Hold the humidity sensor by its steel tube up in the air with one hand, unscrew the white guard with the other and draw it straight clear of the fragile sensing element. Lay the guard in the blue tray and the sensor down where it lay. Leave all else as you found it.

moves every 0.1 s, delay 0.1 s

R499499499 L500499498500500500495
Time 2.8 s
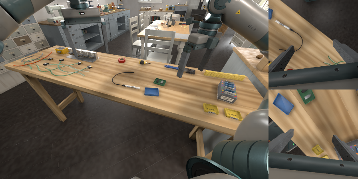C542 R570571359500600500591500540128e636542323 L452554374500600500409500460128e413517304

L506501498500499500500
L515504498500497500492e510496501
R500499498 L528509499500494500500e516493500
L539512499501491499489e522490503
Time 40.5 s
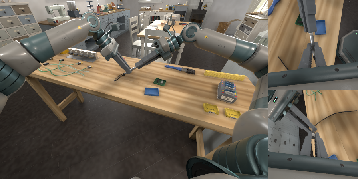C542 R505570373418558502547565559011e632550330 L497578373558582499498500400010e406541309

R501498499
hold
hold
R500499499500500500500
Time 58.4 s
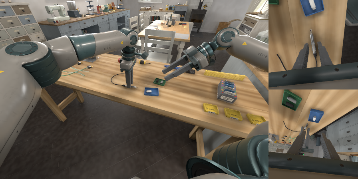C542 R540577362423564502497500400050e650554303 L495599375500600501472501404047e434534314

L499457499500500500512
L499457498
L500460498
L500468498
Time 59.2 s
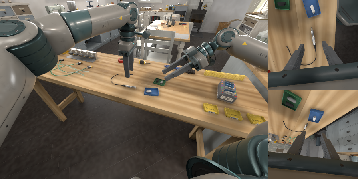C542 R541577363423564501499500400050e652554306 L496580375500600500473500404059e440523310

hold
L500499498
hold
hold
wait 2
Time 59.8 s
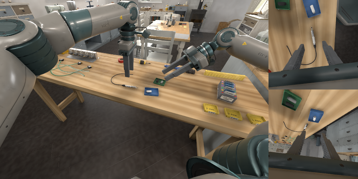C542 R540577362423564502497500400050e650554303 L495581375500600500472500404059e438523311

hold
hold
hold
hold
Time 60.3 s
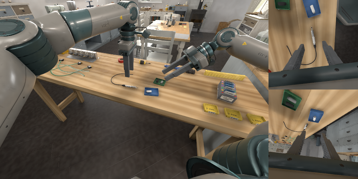C542 R540577362423564502497500400050e650554303 L495581375500600500472500404059e438524311

done
